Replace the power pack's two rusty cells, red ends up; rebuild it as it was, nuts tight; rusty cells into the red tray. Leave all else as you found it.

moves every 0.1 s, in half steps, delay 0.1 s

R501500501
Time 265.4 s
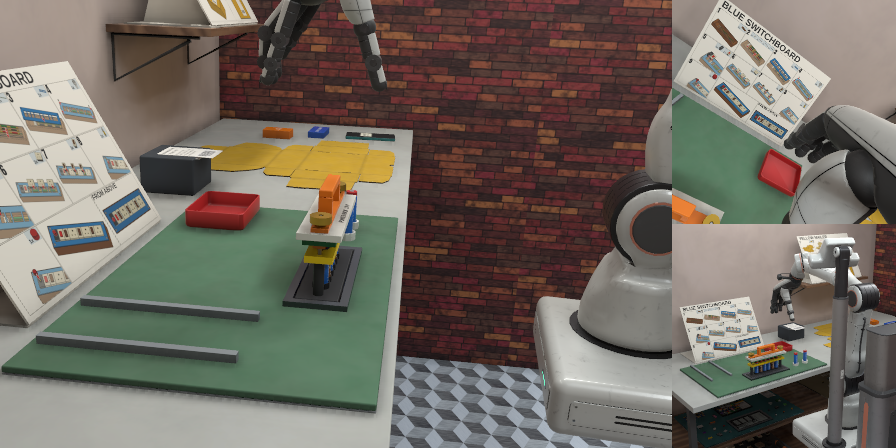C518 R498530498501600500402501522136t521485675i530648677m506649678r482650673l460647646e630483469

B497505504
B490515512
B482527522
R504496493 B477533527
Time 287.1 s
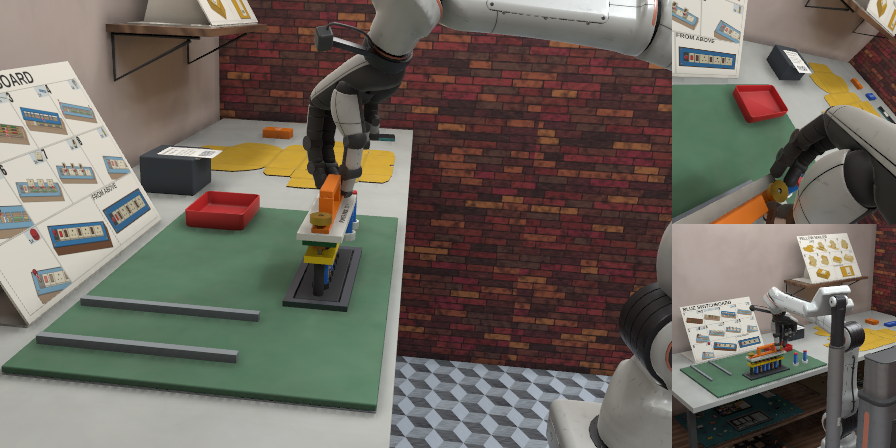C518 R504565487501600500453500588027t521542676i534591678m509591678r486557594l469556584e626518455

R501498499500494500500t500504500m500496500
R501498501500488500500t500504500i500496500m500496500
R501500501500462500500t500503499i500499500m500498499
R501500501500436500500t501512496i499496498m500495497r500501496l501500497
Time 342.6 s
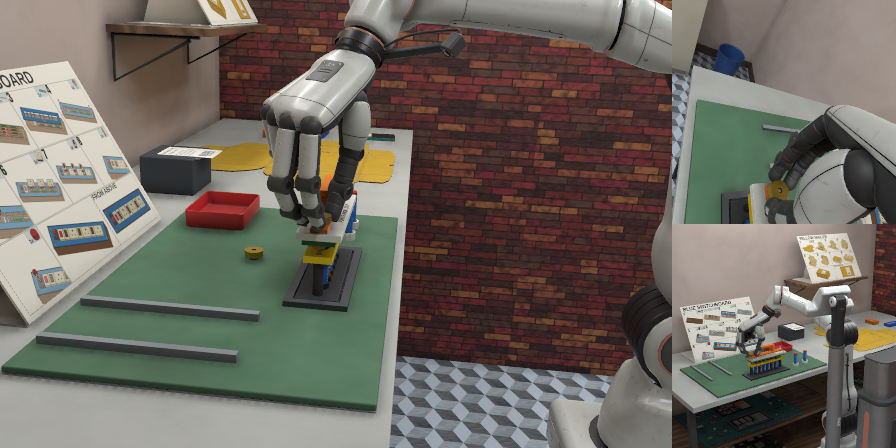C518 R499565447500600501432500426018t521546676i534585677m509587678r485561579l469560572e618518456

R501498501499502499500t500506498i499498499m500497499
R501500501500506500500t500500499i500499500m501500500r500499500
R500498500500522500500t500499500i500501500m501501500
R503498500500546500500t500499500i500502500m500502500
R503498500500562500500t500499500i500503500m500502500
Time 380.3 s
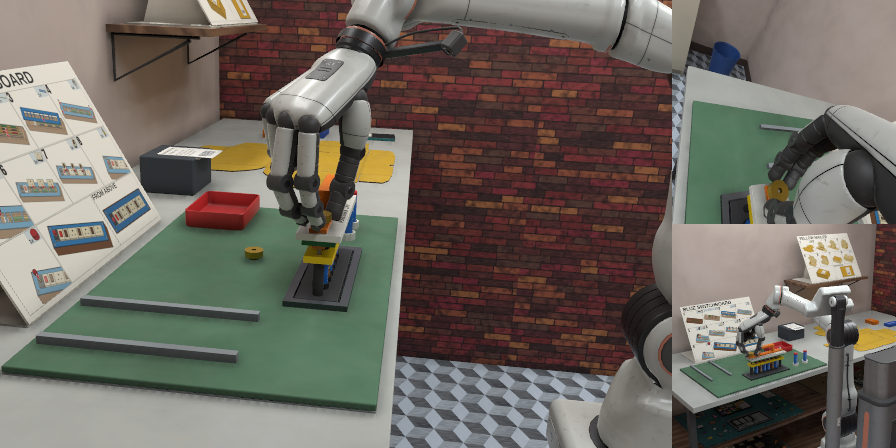C518 R499565447500600500426501433021t522544676i534586678m510588679r486559585l469558577e622518455

R503498500500562500500t500497500i500503500m500503500
R503498500501562501500t500498500
R503498500501564501500t500499500i500503500m500502500r500499501l501500501
R501498499501564501500t500501500m500502500r500500503l501500502
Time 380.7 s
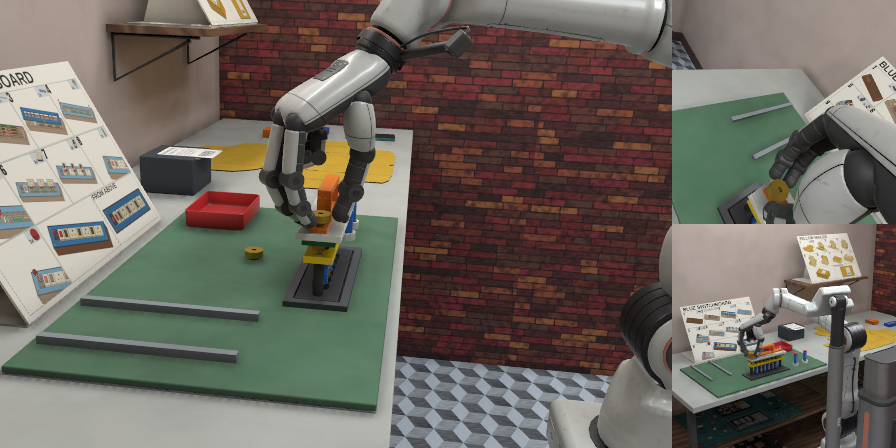C518 R499565447501600500404501474027t521541676i534589678m510591679r486559586l469557578e632518455

R500500500501562501500r500498504l501498504
R500498500501560501500r500498504l501498504
R500498500503560500500m499500499r500499504l500499503
R500500500501564499500t500499500l500500502
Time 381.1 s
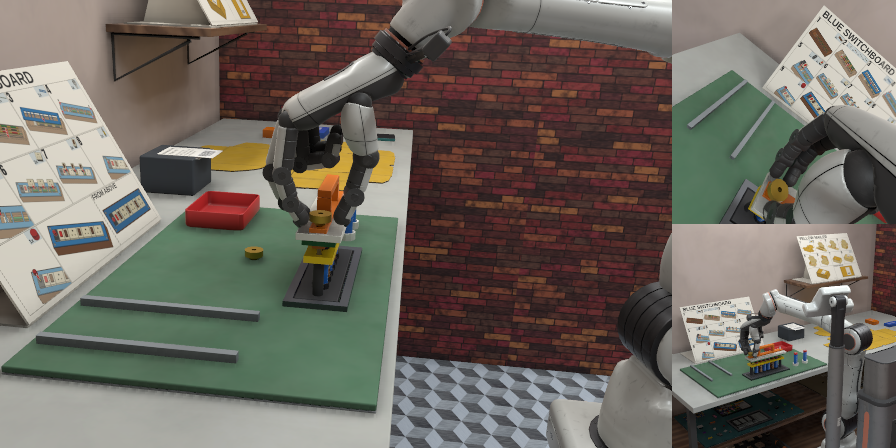C518 R499565446501600499402501520028t522542676i534591678m510592679r486557591l470555582e633518457

R500500500501576499500r500500502l500501502
R500500500501578499500
R499500499503552500500r500500501
hold
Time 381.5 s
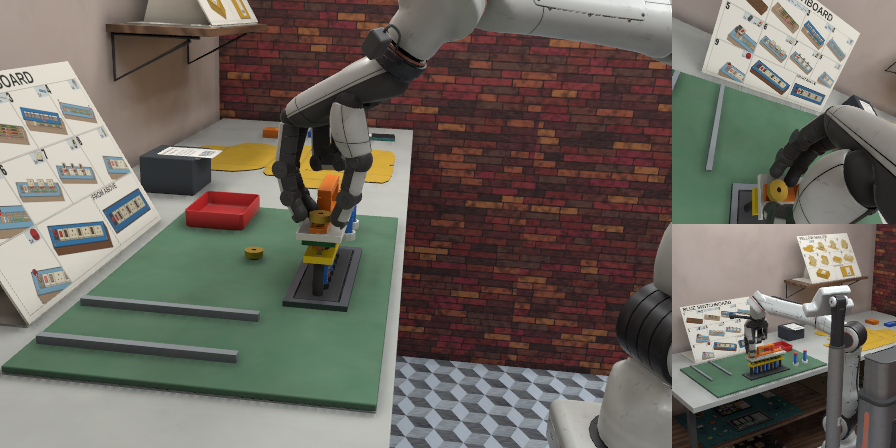C518 R499564446500600499426500568029t521541676i534591678m509592678r486557593l470556584e625518456

hold
R501500501500500497500
hold
Rt500504500i499495500m500496500
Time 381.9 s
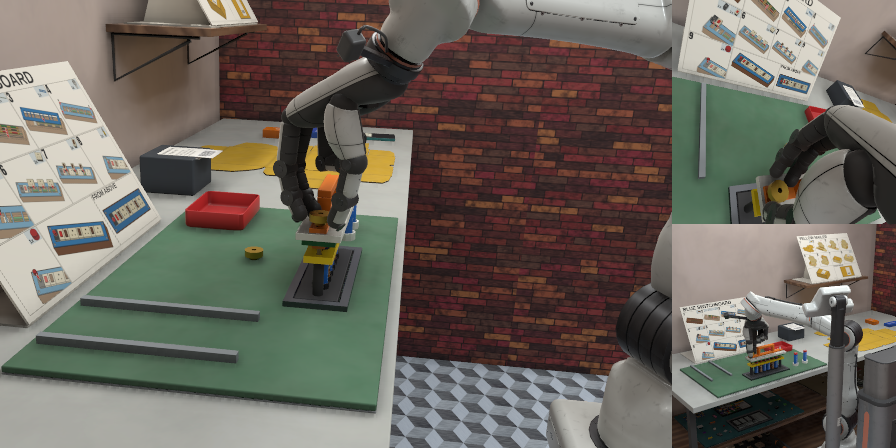C518 R499565446501600500429501570029t521541676i534591678m509592678r486557594l470556585e624518456

R501498501500498500500
R501498501500496500500t500504500m500496500
R501498501500494500500m500499500
R501500501500478500500t501509497i500496498m500497498r500501497l501500498
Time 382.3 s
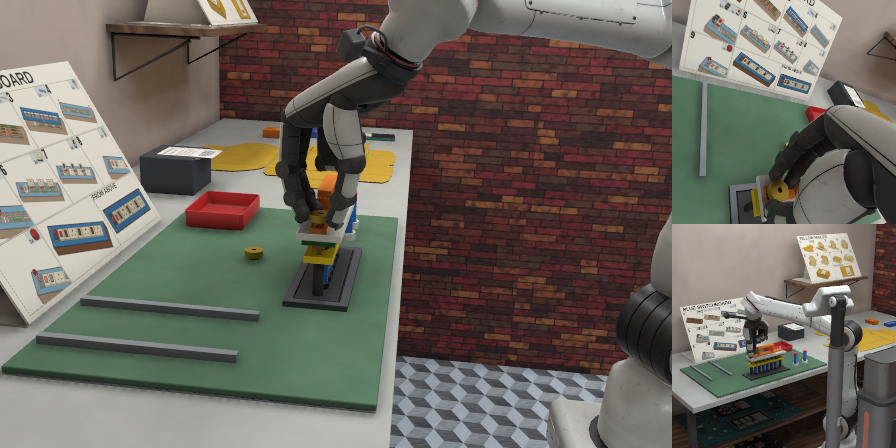C518 R499565446501600500427501569022t522544677i533587678m509588678r486557594l470556585e624518456

R503500503500446500500t501511497i499495498m500496498r500500496l501501496
R503498503500426500500t500511497i499495498m500496498r500500496
R503498503499428501500t500513496i499493498m500495498r500500496l501501496
R503498503499436501500t500517495i499491498m500493498r500500496l501501497
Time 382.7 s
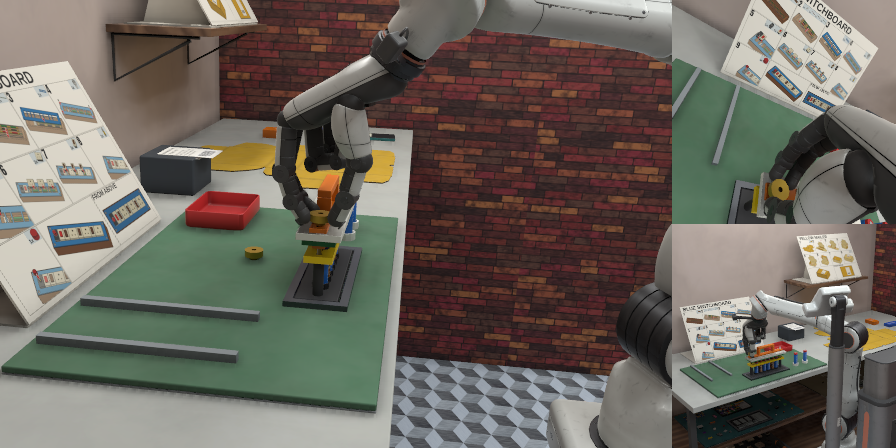C518 R499565446502600501404502528019t522547676i533586677m509587677r486557589l470557580e632518457

R503498503497436503500t501519494i499490497m500492497r500500496l500501497
R501498501497438503500t501521493i498489496m500490496r500501496l500500497
R501498501499440501500t501520493r499501496l500501497
R500496503499438501500t501519494i498491497m499491496r499501496l500501497
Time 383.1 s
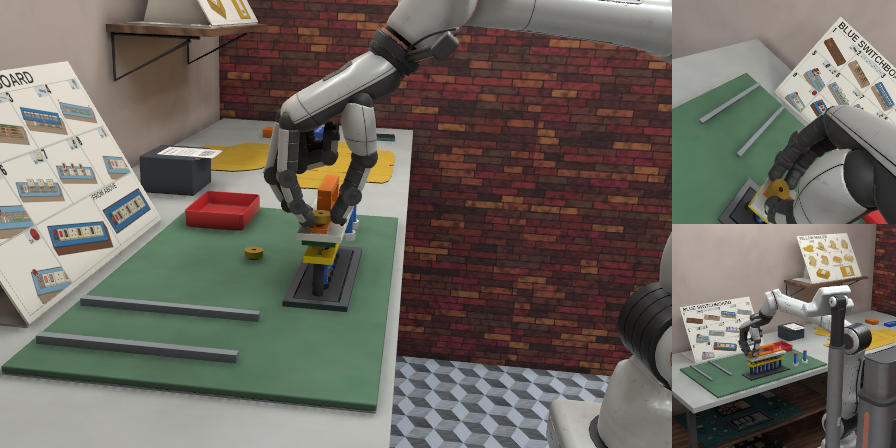C518 R499565446502600502402502481017t522547676i534585677m509587677r486558584l470558576e632518455

R500496503499436501500t501518494r499501497l500501497
R501496501499436501500
R501498501497436500500m500492497r500502498l500501498
R500496503497444500500
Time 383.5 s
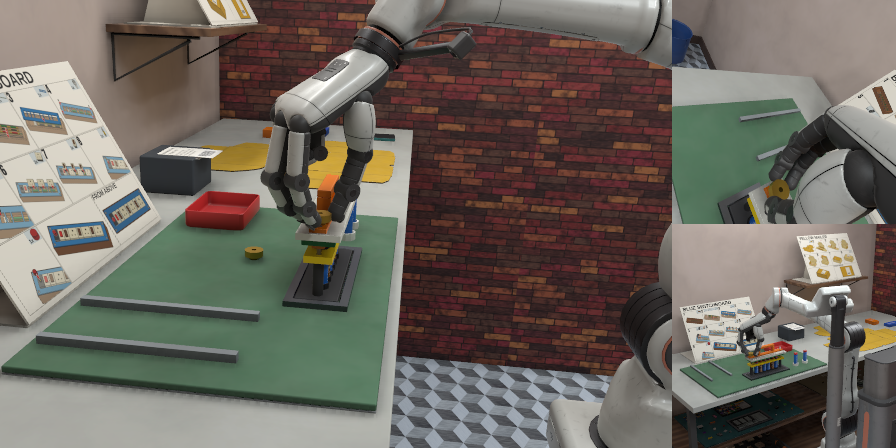C518 R499565447500600502418501442017t522547676i534585677m508587677r486559581l469559573e623518455

R500496500499466499500t501517495r500502499
hold
Ri499492498
Rt500516495m500493497
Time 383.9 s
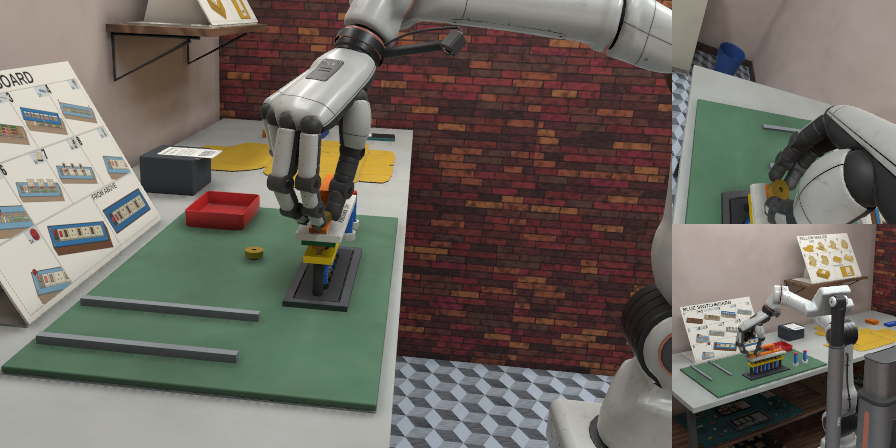C518 R499565447500600501432501426018t522547676i534585677m509587677r486561580l469560572e618518456

R501498501500502500500t500511497i499495498m500495498
R501498501500506500500t500503499i499499499m500499499
R501498501500516500500t500499500i500501500m500501500
R500498500500538500500t500499500i500501500m500501500
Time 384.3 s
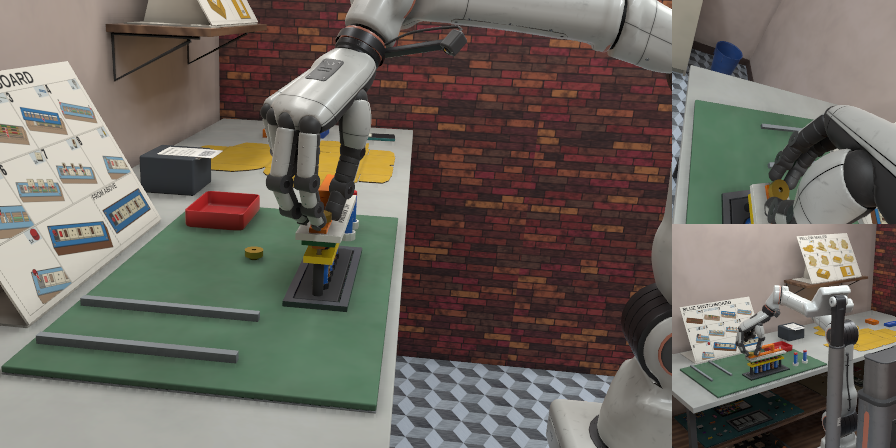C518 R499565447501600501428501431020t522546676i534586677m509588677r486561580l469560572e620518456

R500498500500558500500t500498500i500502500m500501500
R503496500499564501500m500502500
R503498500500564503500t501499500i500502500m500501500
R503500500501562501500
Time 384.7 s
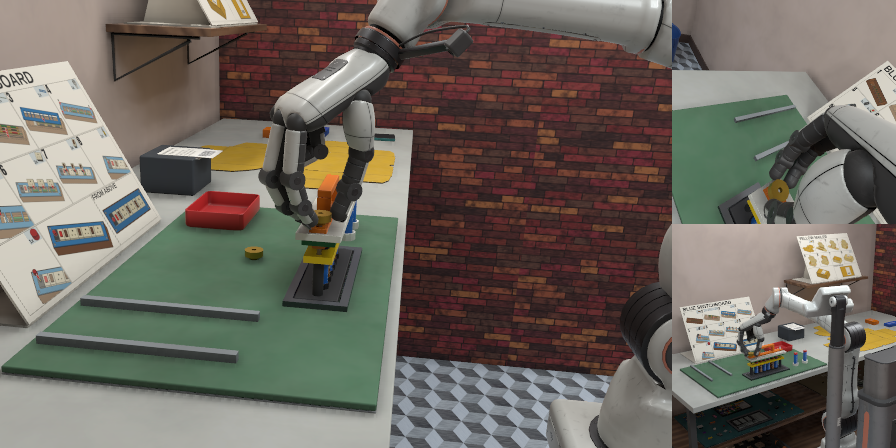C518 R499565446502600500403501475024t522544676i534589677m509590677r486561580l469560572e630518455

R501500499501562501500
R500498500501562501500r500500501l500500501
R500498500503562500500t500499500i500501500m500501500r500497504l500500504
R500500500501564499500i500502500r500496505l501497507
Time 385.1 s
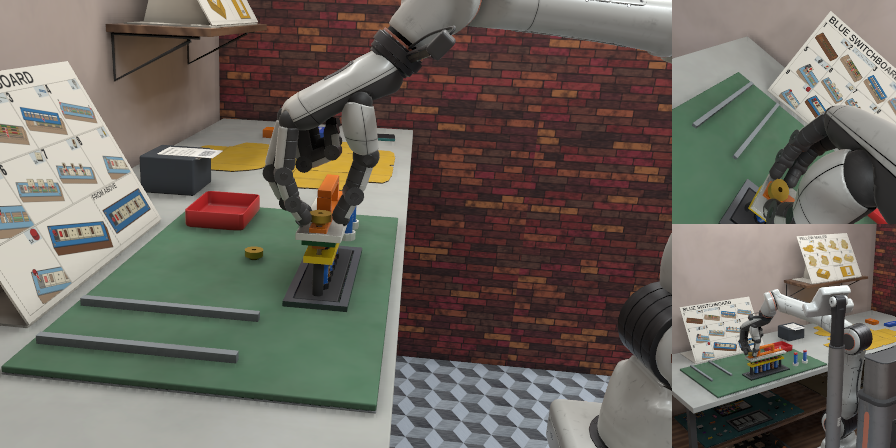C518 R499565446501600500401501517025t522544676i534589677m509590677r486560581l468560574e634518456

R500500500503570500500t499498500r500498508l501498504
R500500503503576500500m500501501l502496505
R500500500501574499500t499499501r500499504l501498504
R500500500501544499500i500501501r500500503l501498504
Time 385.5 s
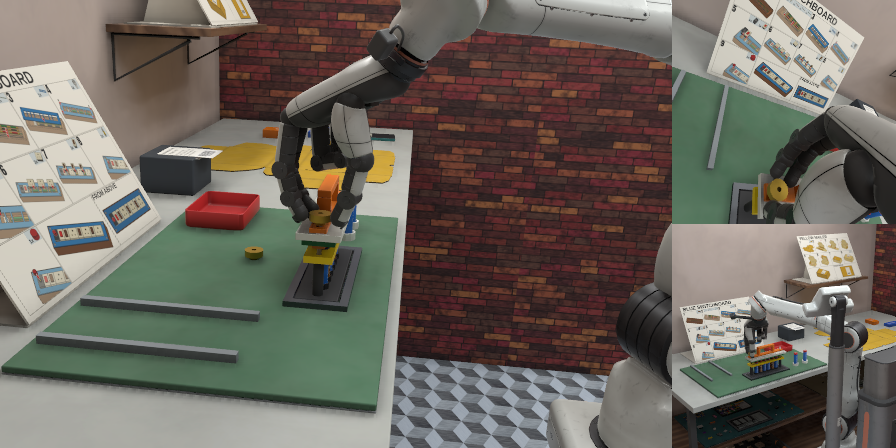C518 R499564446500600499425501566028t521542676i534591677m509592678r486557589l470555581e626518456

R500500500r500500503
Rr500500503l500500502
R501500501500500497500r500500503l500501502
hold
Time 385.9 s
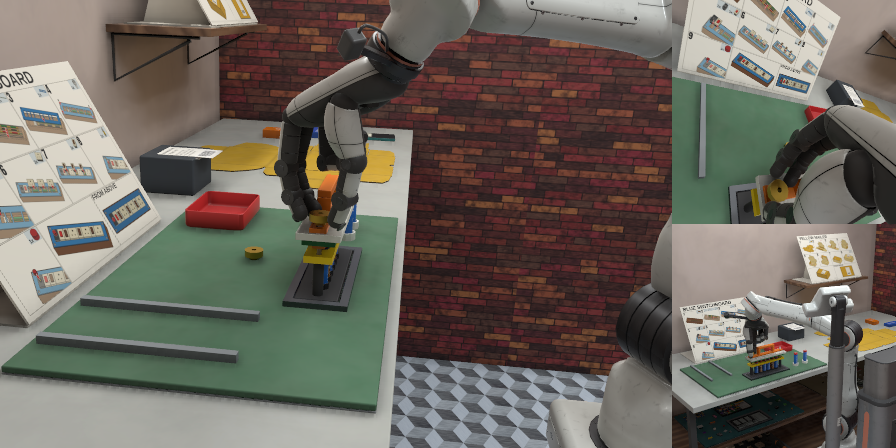C518 R499564446501600500429501570029t521541677i534592678m509592678r486556593l470555584e624518456

hold
R500500500501498501500t500505500i500495500m500496500
R499500501501496501500t500504499i500497499m500498499
R501500501500494500500t501510497i499495498m500495498r500501497l501500498
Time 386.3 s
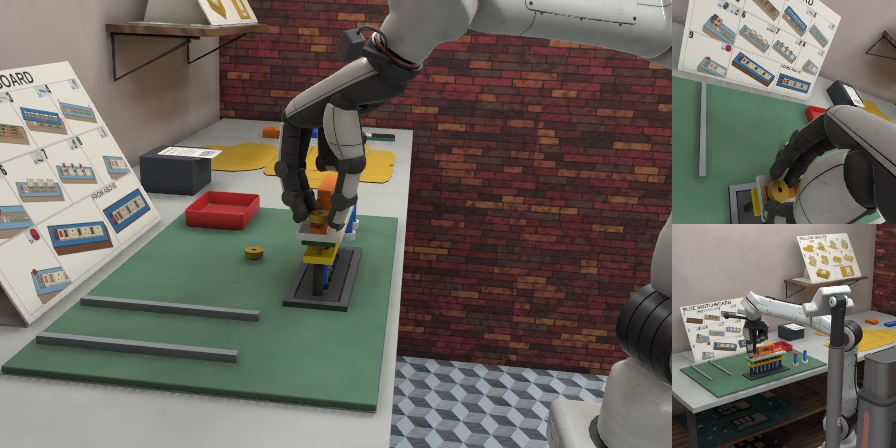C518 R499565446501600500428500569023t521544677i534588678m509589677r486557594l470556585e624518456

R501500501500488500500t500502500i500499500m500499500r500501500l501500500
R500498503500458500500t501509498i500496499m500496499r500500498l500500499
R501498504500430500500t501516496i499493499m499493498r500500496l500500496
R503496503499426501500t501520494i499491498m499492497l501500496
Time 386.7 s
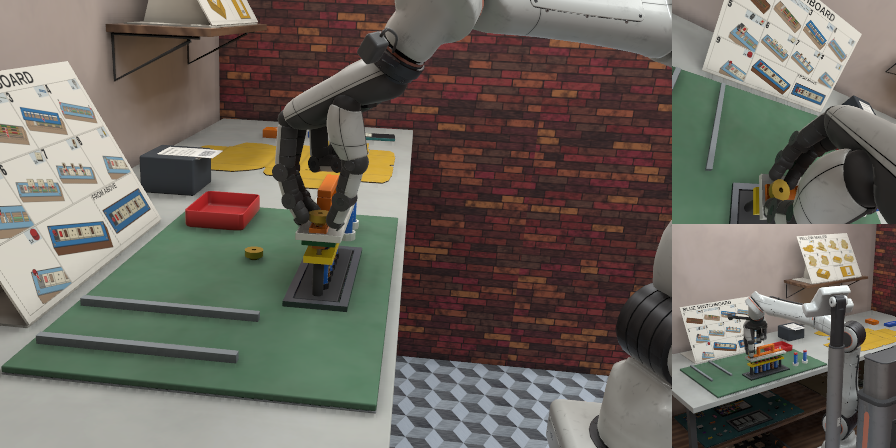C518 R499565446502600501410501544019t523546677i534586677m509587677r486557591l470556582e630518457

R503496503499434501500r500500496l501501496
R501498504497436503500t500516495r500500496l501501497
R500496503497436503500t499514496i498493498m500494498r499501496l501501497
R500496503499438501500t499512496i499495498m500495498r499501496l500501497
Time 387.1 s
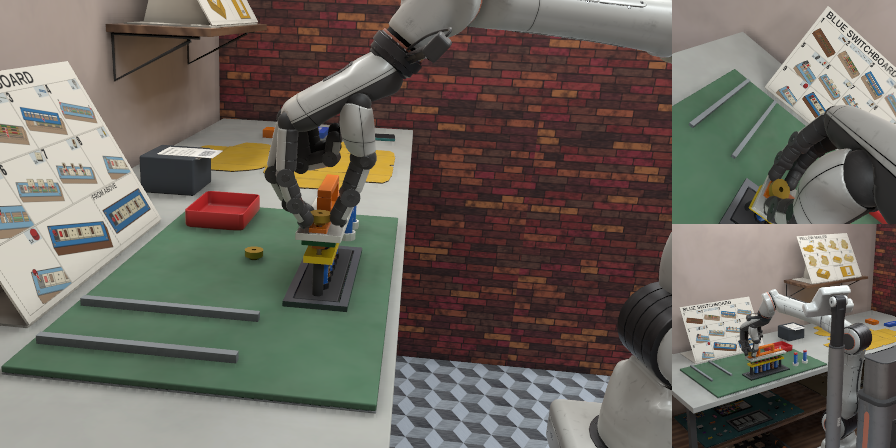C518 R499565446502600501400502497018t522547676i534586678m508587677r486557586l470557578e633518456

R500496503500438503500t499510497m500496498r500501496l500501497
R500496503497438503500t499509498i499496499m500497499r500501496l500501497
R500496503497436500500l500501497
R500494503497436500500m500496499r499502498
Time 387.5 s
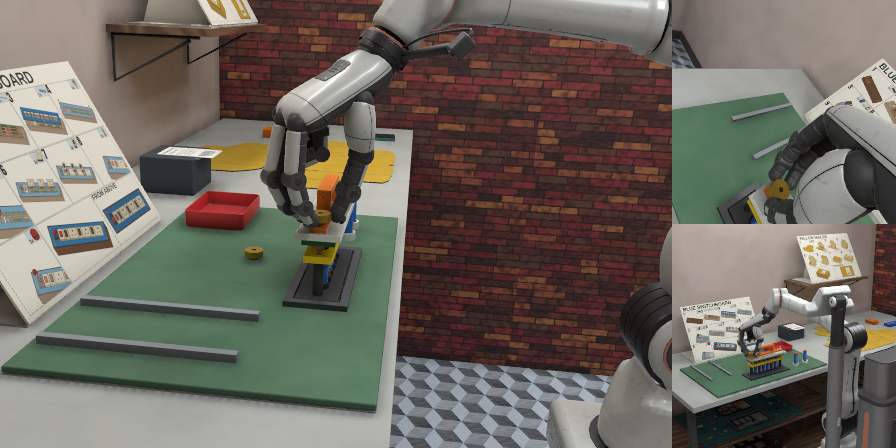C518 R499565447501600501413501451019t522546677i534587678m509587678r486558581l469558574e627518455

R500496503499438501500t499508498l500501499
R500496500499458501500t499507498i500497499m500497499r499502499
R500496500499482499500t498505498m500498499
Rt499504499i500498499r500501501l501499501
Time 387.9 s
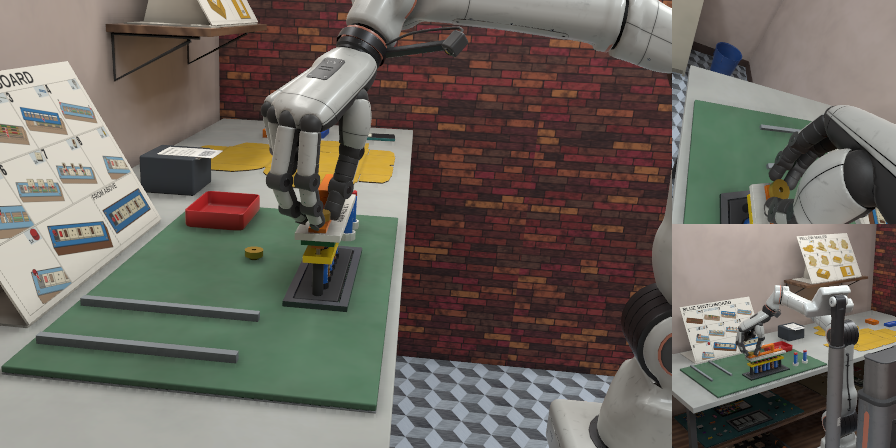C518 R499564447499600501432500426019t521546677i534586678m509588678r485560580l469559573e618518456

Rr500500502l501499502
Rt500507498i499498499m500497498r500499502l501499502
R501490501t500509497i499497499m500496498r499500500l501500500
R501478501r500501498
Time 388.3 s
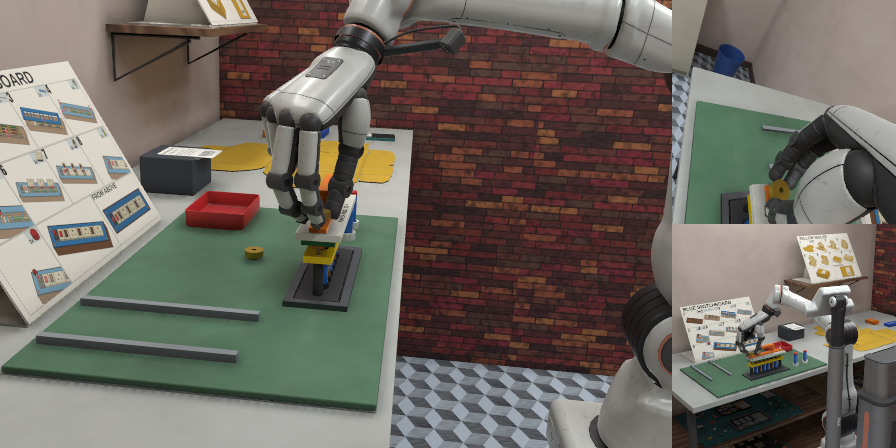C518 R499564447500600500432500426019t521546676i533586678m509588678r485560582l469558574e618518456

R499464501500506500500t501511497i499495499m500494498l500501499
R493454504500512500500t501514496i499494498m500493497l500501499
R479456510500518500500
R460466520500524500500r500501499
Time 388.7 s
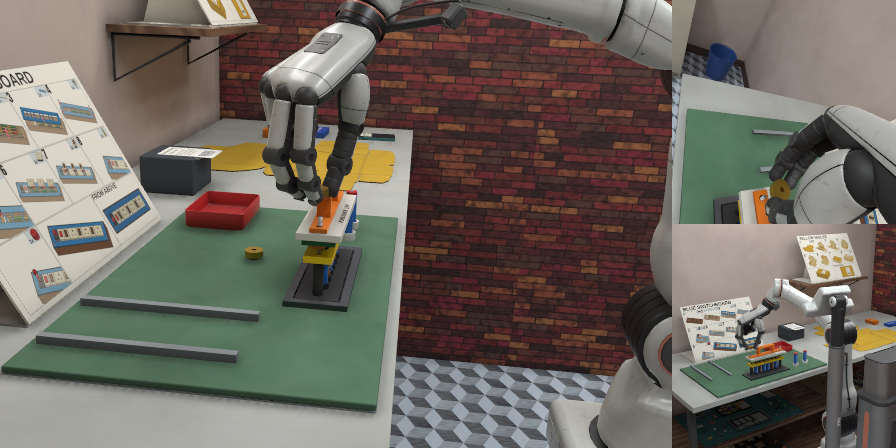C518 R497555448500600501426500432018t521547676i533585677m509588677r486561580l469560573e616518456

R443480528500528500500l500500499
R435492531500532500500
R435500531500532500500
R439502530500532503500
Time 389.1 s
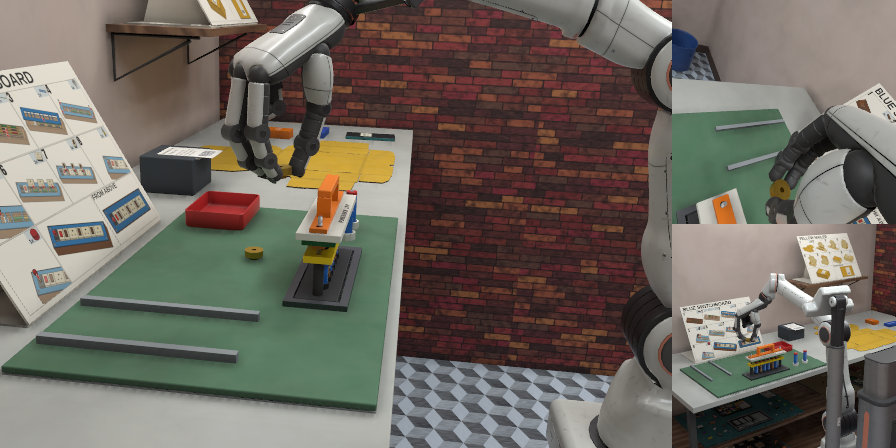C518 R483553454502600500413502451018t520547676i533585677m509588677r486561580l468560572e606519458

R449512525501532504500
R463526517503530503500
R475546511501530501500
R486560508500532503500
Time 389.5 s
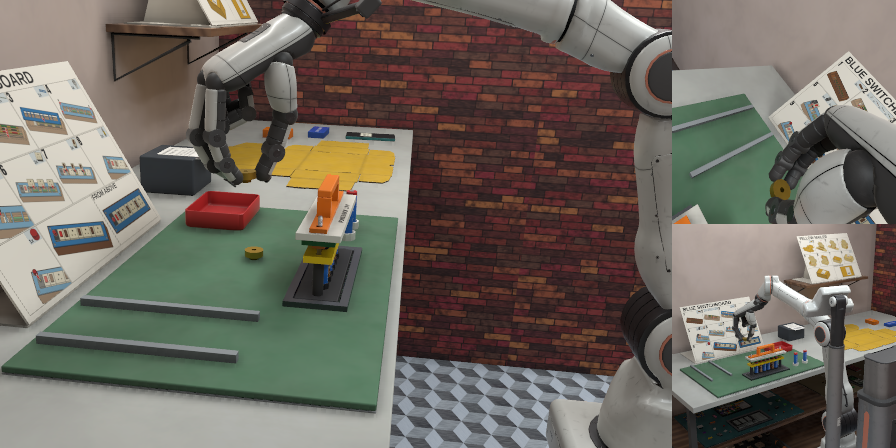C518 R474559458502600500404502473018t520547676i533585677m509588677r486561580l468560572e603520458

R493570507500534503500
R497572503501534501500
R499578501503534503500
R500584500503532503500t503514496i499495499m499492497l501500500
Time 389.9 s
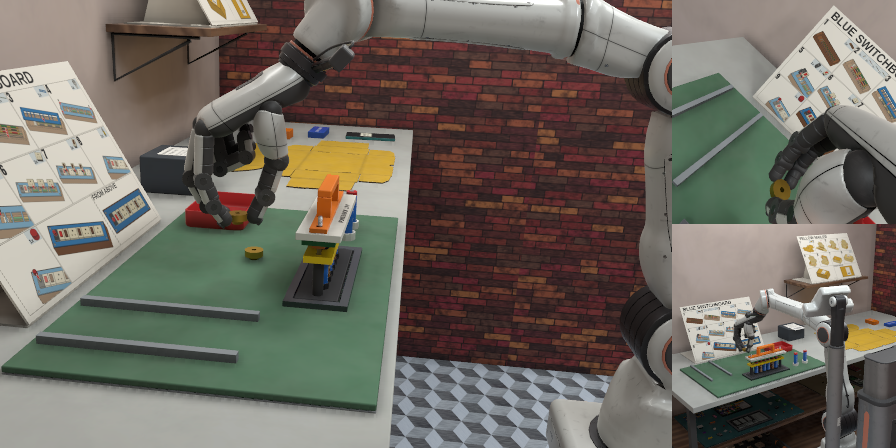C518 R472575459501600500400501499018t520547676i533585677m509588677r486561580l468560572e608519456

R500576500501524501500
R501562499500516500500
R503542500501510501500
R504524501501504501500
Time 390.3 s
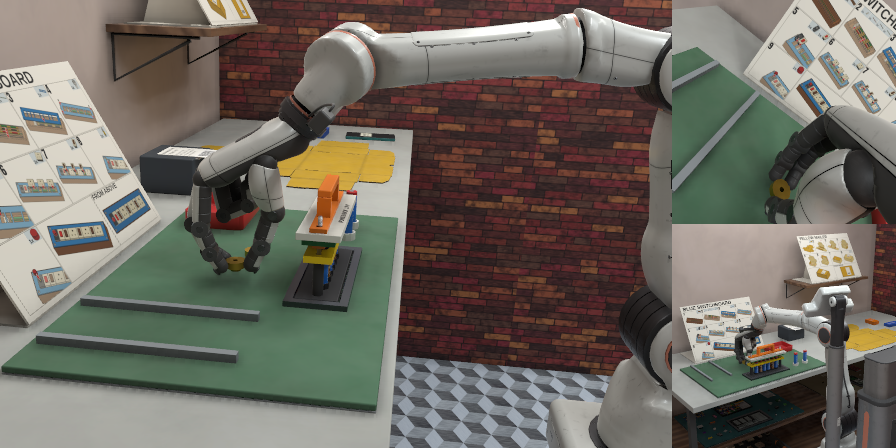C518 R472589459501600500401501513018t522547676i533586678m508587677r486561580l469560572e609519456

R503510500
hold
Rt501513496i499494498m500493497
hold
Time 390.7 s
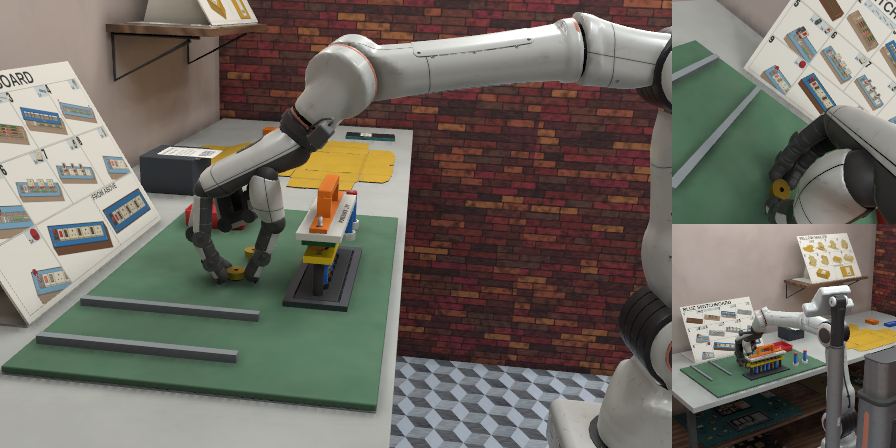C518 R472590459500600500401500513018t522547676i533586678m508587677r486561580l469560572e609519456

Rt500511497i499495498m500494497
Rt500505499i500498499m500497499
Rt500499500i500501500m499500500
Ri500501500m500501500
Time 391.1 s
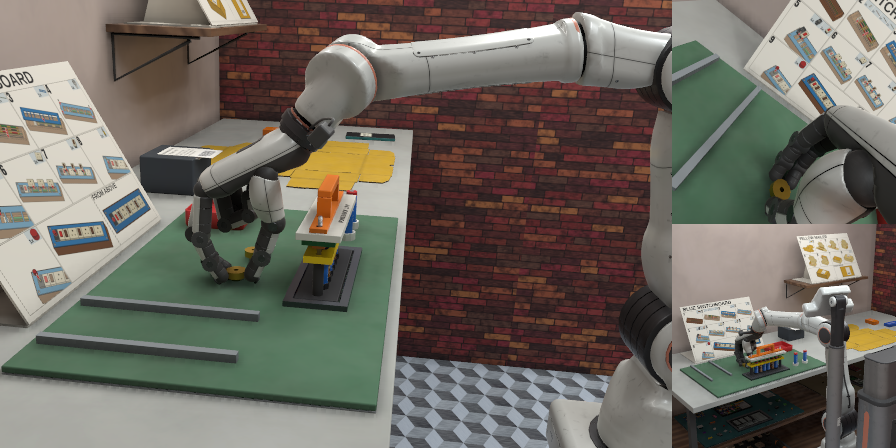C518 R472590459500600500401500513020t521546676i534587678m508588678r486561580l469560572e609519456

Rt500498500i500502500m500502500
Rt500498500i500502500m500502500
Rt500497500i500503500m500502500
Ri500502500
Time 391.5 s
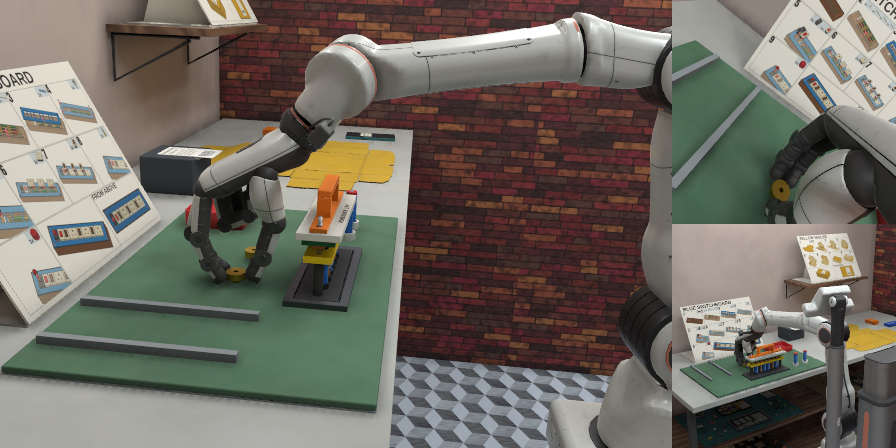C518 R472590459500600500401500513025t521544676i534590678m508591678r486561580l469560572e609519456

R503496500t501497500
R503486500
R501470501t500499500i500501500r500499502l500499502
R501450501r500497508l501496504
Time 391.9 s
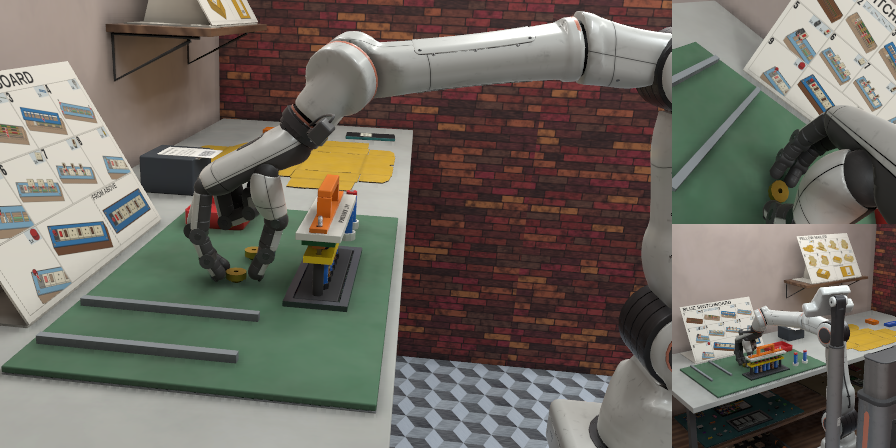C518 R472586459500600500401500514028t522542676i534591678m508591678r486561581l468559573e609519456

R501434501r500498505l500498506
R504416501t500499500i500501500m501501500r500496506l502497506
R507402501r500497505l501499507
R508394503r500498505l501499506
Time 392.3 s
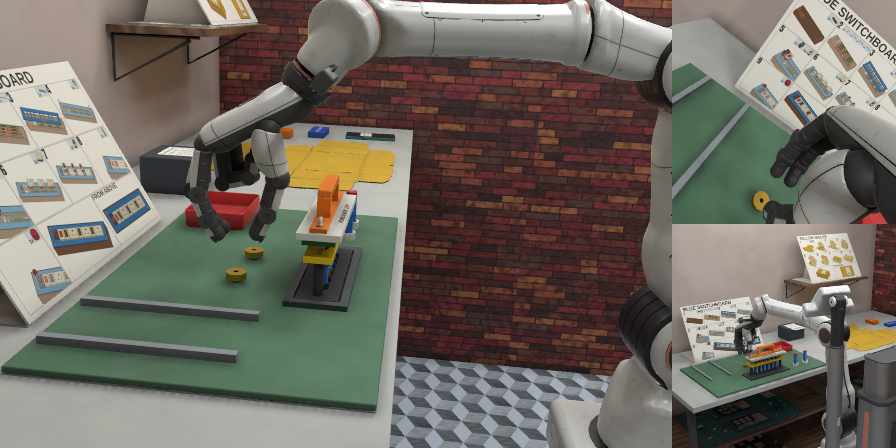C518 R472569459500600500401500514029t522541676i534592678m509592678r486556589l470555581e609519456

R511396503l500500503
R518408504r500501502l500500502
R527420507500498500500r500501502
R540452511r500501502
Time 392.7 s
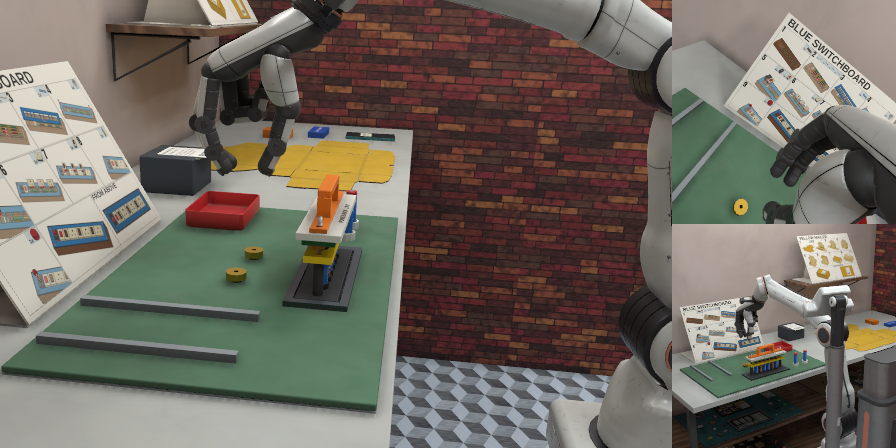C518 R477548461499600500401499513030t522541676i534592678m509592678r486557593l469555585e608519456

R557480514
R576494520
R592498524
R586510521
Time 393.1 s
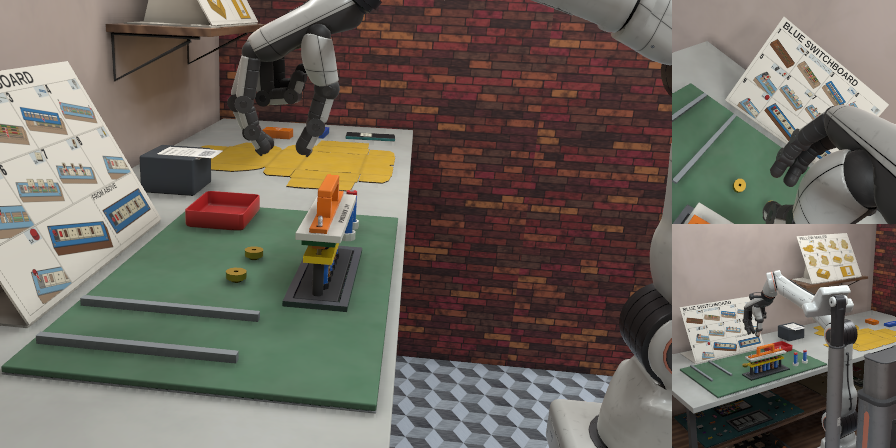C518 R492547464499600500401499513030t522541676i534592678m509592678r486557593l469555585e623518455

R566526516500500497500
R540544511
R517558506
R506552503
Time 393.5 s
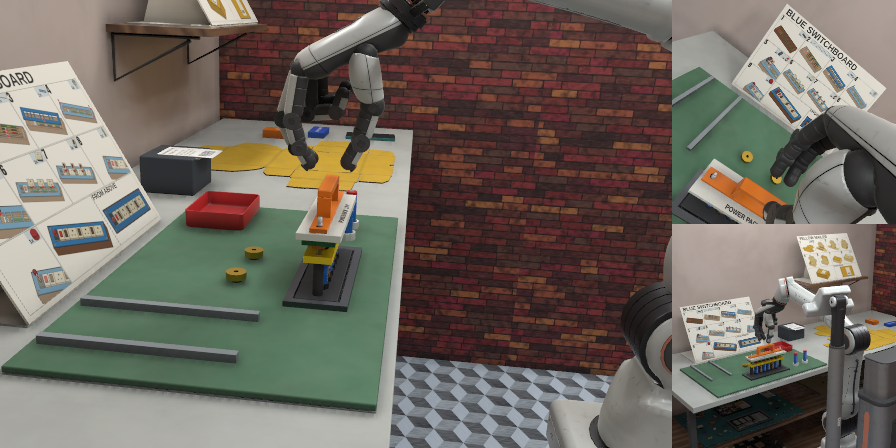C518 R502556466500600500401500513030t522541676i534592678m509592678r486557593l469555585e634519453

R501534501
R500514500
hold
hold
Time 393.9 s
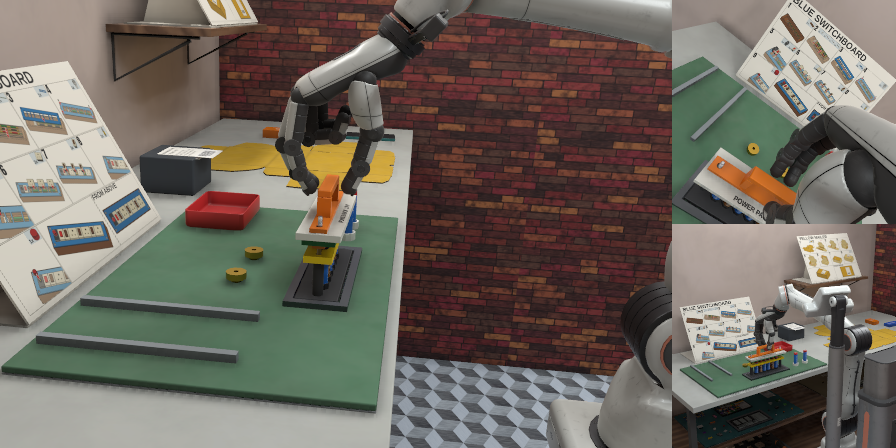C518 R502560466500600500401500513030t522541676i534592678m509592678r486557593l469555585e635519453

Rm500499500
Rt500505500i500494500m500493500
R500498503t500506501m500494501
Rt500503500i500499500m500499500r500500499l501500499
Rt500499500i500499500m500498500r500500501l501500500
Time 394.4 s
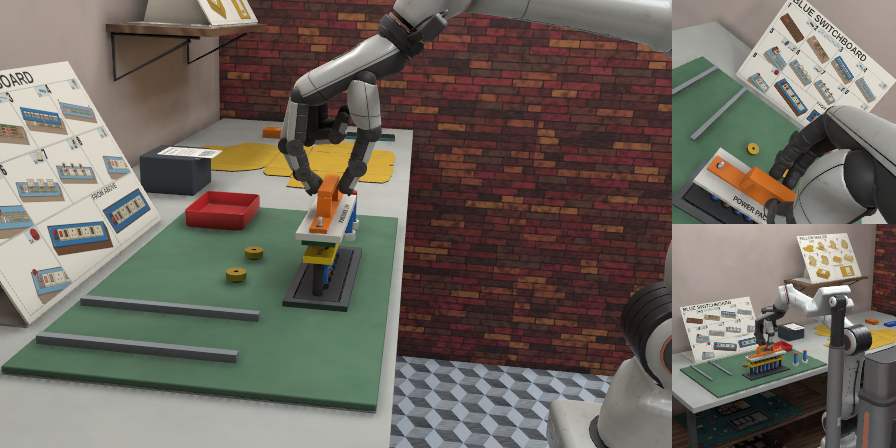C518 R502560467500600500401500513020t522546676i534587678m509587678r486557593l470555585e635519453

Rt500504500i500496500m500496500r500500501
Rt500503500i500496500
Rt500504500i500496500
Rt500503499i500499500m500497499r500500499
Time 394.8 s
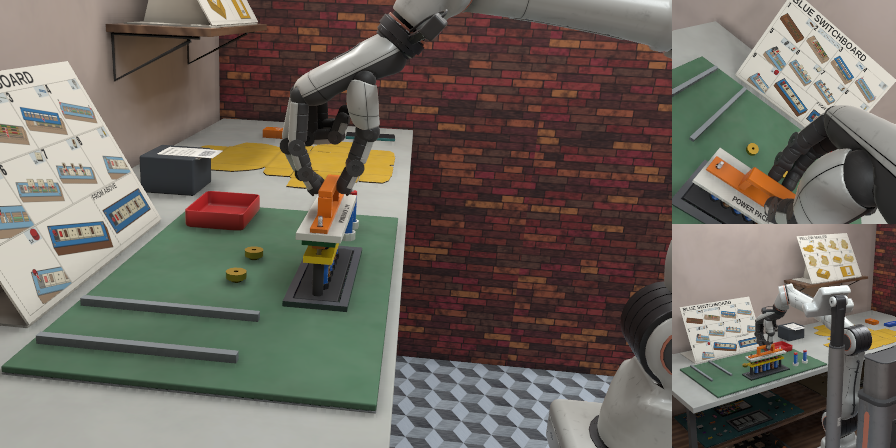C518 R502560467500600500401500513016t522547677i534585678m509584679r486557594l470555585e635519453

R500496500t500509497i499496498m499495497r500500496l500501497
R500482500t501516495i498494497m499492496l501500496
R500464500t501516495i499493497r500500496l501501496
R494452500i499493498m500492497r500500496l501501496
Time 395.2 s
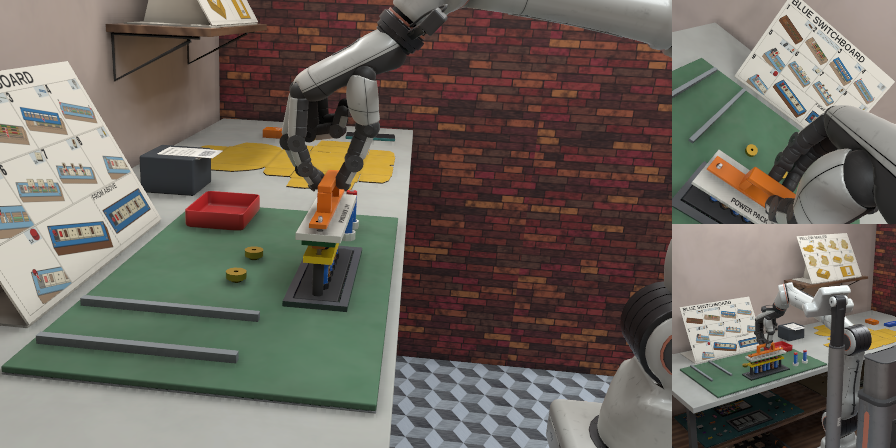C518 R501556467500600500401500513013t521549676i533584677m509583678r486557590l470556581e634519454

R483450503r500500496
R456476507r500501496l500501497
R431504510r499501496l500501497
R414532513
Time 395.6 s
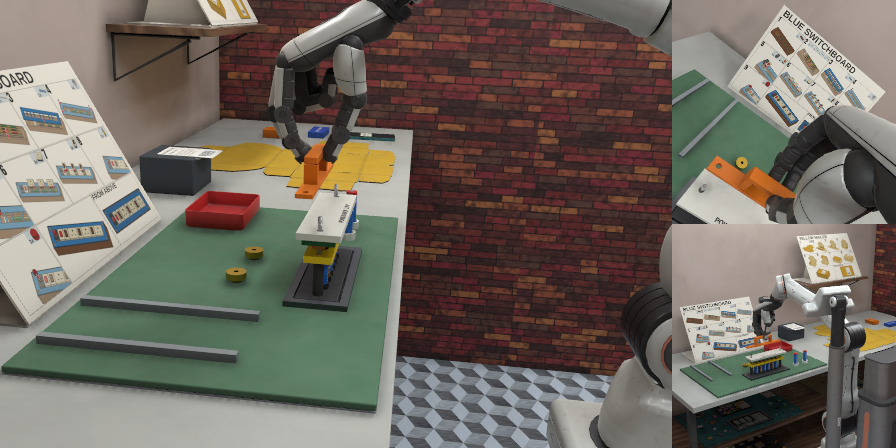C518 R490552468501600500401501513013t522549676i533583677m509583678r486558584l470558576e623518455

R407544514r499501496l500501497
R404550514
R405548513l500501497
R405546513r500502498l500501498
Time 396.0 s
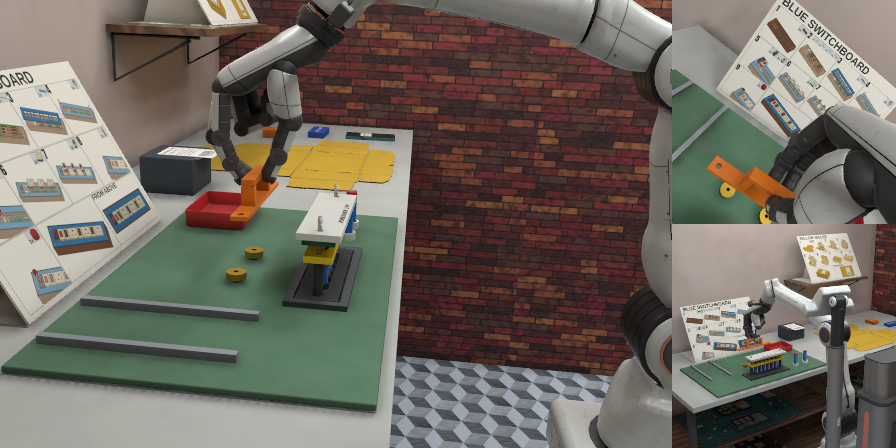C518 R471561471502600500401502513013t522549676i533584677m509583678r486558581l469559573e604520458

R405548513
R412558511
R426564511
R452566508
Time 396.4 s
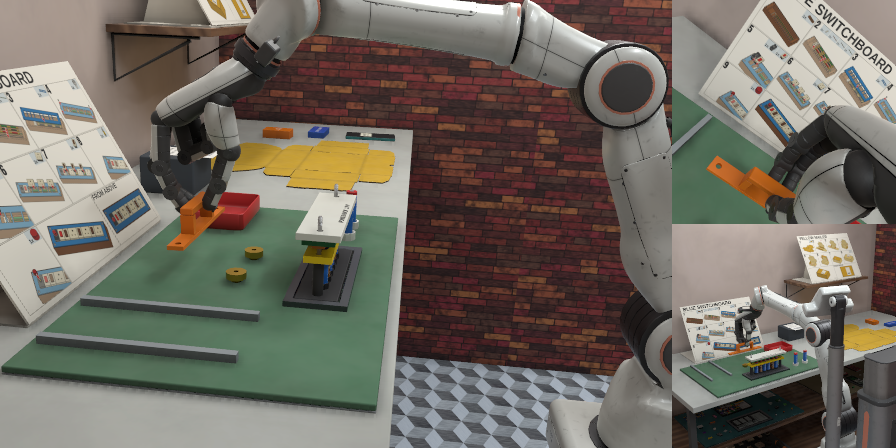C518 R451576474502600500401502513013t522549676i533584677m509583678r486560580l469559572e586525460

R479558504
R496540501
R501526501
R503508500
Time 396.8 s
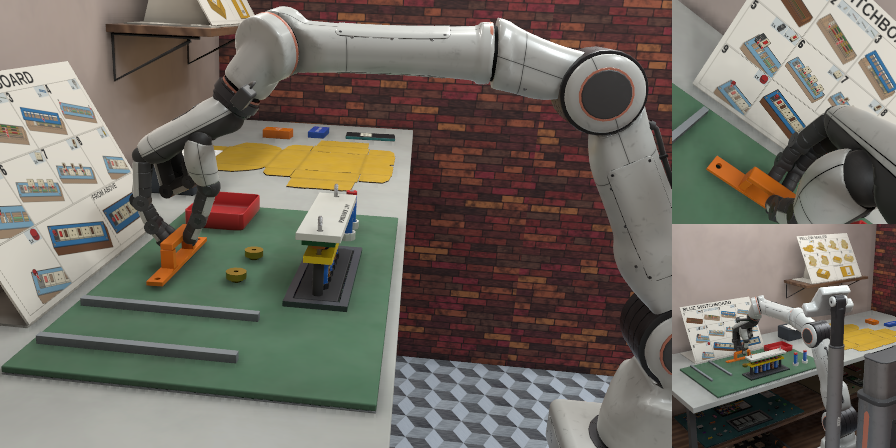C518 R449584474501600500401501513013t522549676i533584677m509583678r486560580l469559572e585526460

hold
hold
hold
Rt501507498i499497499m500496498
Rt499500500i500499500m500499500
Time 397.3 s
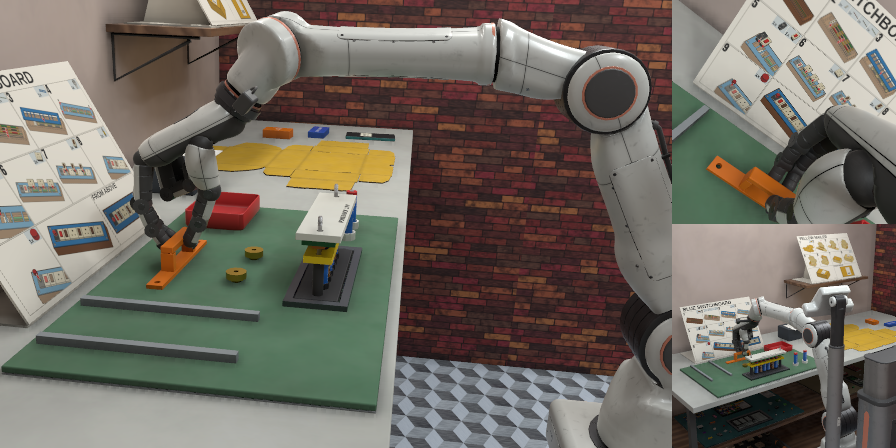C518 R449584474500600500401500513013t522549676i533584677m509583678r486560580l469559572e585526460

R501498501t500499500i500501500m500501500
Rt500499500i500502500m500502500
Rt500499500i500503500m500503500
Rt500498500i500503500m500503500
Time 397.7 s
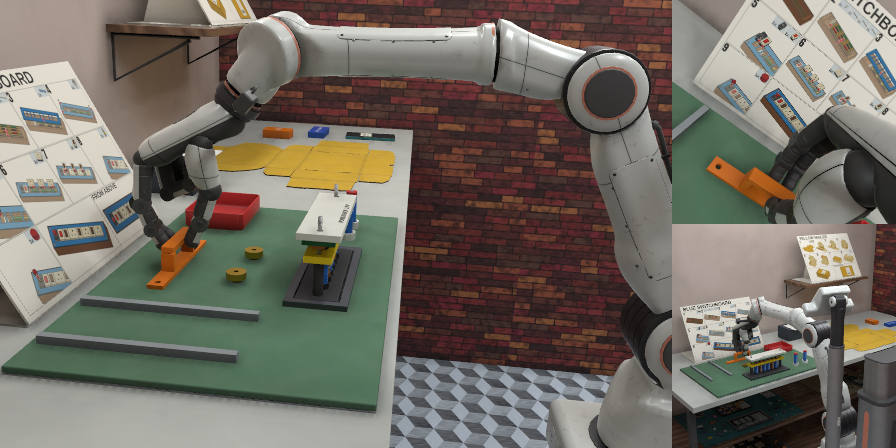C518 R449584474500600500401500513018t521546676i533586677m509585678r486560580l469559572e585526460

Rt500491500i500509500m500510500r500500504l501498504
Rt500486500i500514500m500515500r500498505l500498504
Rt500482500i500517500m500518500r500496506l501497508
Rt500484500i500515500m500515500r500498508l500499505
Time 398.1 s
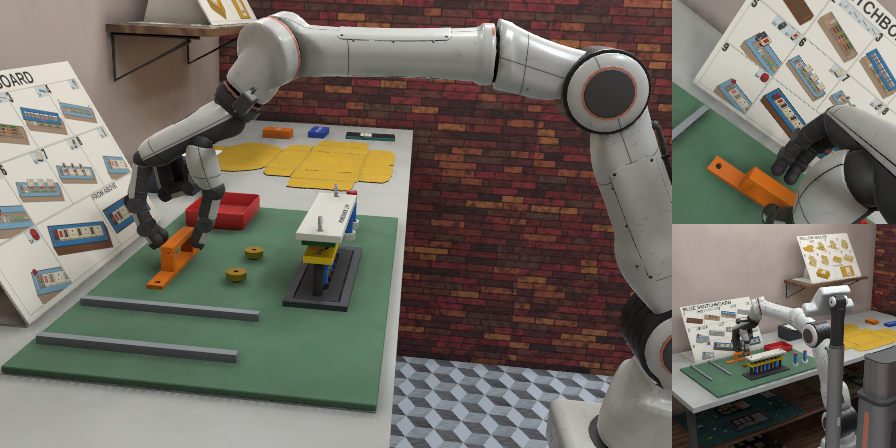C518 R449584474500600500401500513047t521532676i533600678m509601678r486558585l469557577e585526460

Rt500490500l501500504
Rr500501505l501500502
Rr500500503l501500502
Rl500500502
